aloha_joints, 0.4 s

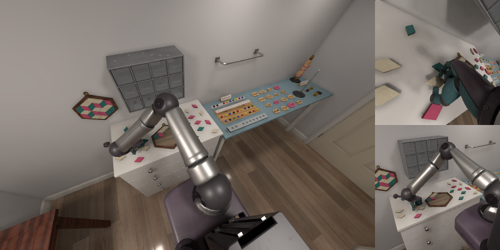R joints -8 68 48 92 83 -73 -46, 525 259 33, 0 0 -100, 81 -58 0, 17, tips 17 24 106, 17 69 108, 6 44 67, -10 41 60, -21 40 54. Torso joints 765. Base. Camera 12 124 795, 57 -26 -78, -42 -91 0
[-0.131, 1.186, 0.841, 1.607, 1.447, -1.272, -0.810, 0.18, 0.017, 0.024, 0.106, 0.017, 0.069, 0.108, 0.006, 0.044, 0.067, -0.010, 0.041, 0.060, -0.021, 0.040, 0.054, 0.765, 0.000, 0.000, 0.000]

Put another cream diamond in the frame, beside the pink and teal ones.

[0.117, 1.060, 0.803, 1.808, 1.356, -1.109, -0.872, 0.02, 0.017, 0.027, 0.105, 0.018, 0.065, 0.107, 0.006, 0.044, 0.067, -0.010, 0.041, 0.059, -0.021, 0.040, 0.054, 0.765, 0.000, 0.000, 0.000]
